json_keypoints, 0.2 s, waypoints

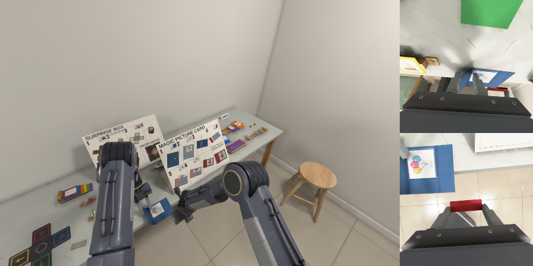R 425 172 2, 17 19 -97, 74 -67 0, 74. L 417 358 20, -36 -39 -85, 74 -67 -1, 30. Base. Camera 59 19 818, 78 15 -61, 19 -98 0
{"right": {"points": [404.8, 149.1, 118.2, 390.2, 203.6, 2.3, 460.3, 140.5, 2.1]}, "left": {"points": [459.4, 405.1, 121.8, 435.3, 341.6, 19.7, 398.0, 375.1, 20.0]}, "base": [0.0, 0.0, 0.000]}

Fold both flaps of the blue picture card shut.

{"right": {"points": [405.2, 148.6, 117.9, 391.9, 202.3, 2.1, 459.1, 141.7, 1.7]}, "left": {"points": [459.5, 405.1, 122.8, 435.1, 341.5, 20.9, 398.2, 375.5, 20.8]}, "base": [0.3, -0.1, 0.000]}
